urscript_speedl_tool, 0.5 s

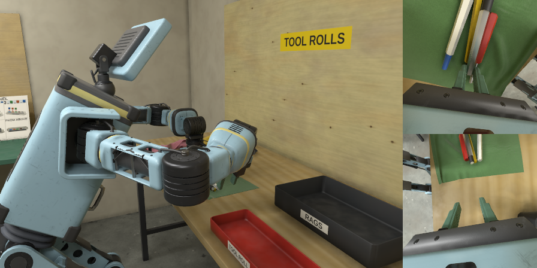R 73 405 980, -18 88 44, 85 -8 51, 44. L -37 472 1220, -2 100 2, -84 -1 -54, 17. Base. Camera 501, -1 24 97, 100 2 0

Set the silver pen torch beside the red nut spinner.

speedl(in_tool([0.000, 0.000, 0.000, 0.00, 0.00, 0.00]), a=5) # right
rq_move(154) # right
speedl(in_tool([0.000, 0.000, 0.007, 0.00, 0.00, 0.00]), a=5) # left
rq_move(255) # left
set_base([0.000, 0.000, 0.000])
